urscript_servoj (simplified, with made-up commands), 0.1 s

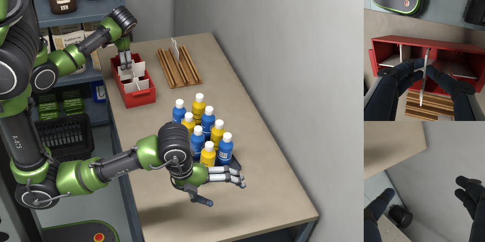R joints 9 -6 124 0 -106 -1, 523 -288 238, 78 -11 -62, 61 -9 78, 100, tips 0 -59 146, 12 58 147, -12 58 147. L joints 31 -9 113 -30 -89 -116, 350 433 119, 3 -11 -99, -14 98 -11, 0, tips 0 9 144, 12 -6 146, -12 -7 146. Torso joints 800. Base. Camera 249 -890 1153, 17 68 -71, 98 -22 3
right: servoj([0.1546, -0.1127, 2.1724, 0.0027, -1.8542, -0.0108])
right: rq_move(54)
right: set_thumb([0.000, -0.059, 0.146])
right: set_index([0.012, 0.058, 0.147])
right: set_middle([-0.012, 0.058, 0.147])
left: servoj([0.5489, -0.1577, 1.9656, -0.5290, -1.5466, -2.0280])
left: rq_move(255)
left: set_thumb([0.000, 0.009, 0.144])
left: set_index([0.012, -0.006, 0.146])
left: set_middle([-0.012, -0.007, 0.146])
set_torso([0.800])
set_base([0.000, 0.000, 0.0000])

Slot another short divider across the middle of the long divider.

right: rq_move(53)
left: servoj([0.5470, -0.1679, 1.8692, -0.5338, -1.4544, -1.9720])
left: set_thumb([0.000, 0.002, 0.141])
left: set_index([0.012, -0.001, 0.143])
left: set_middle([-0.012, 0.000, 0.144])
set_base([0.000, 0.000, -0.0001])
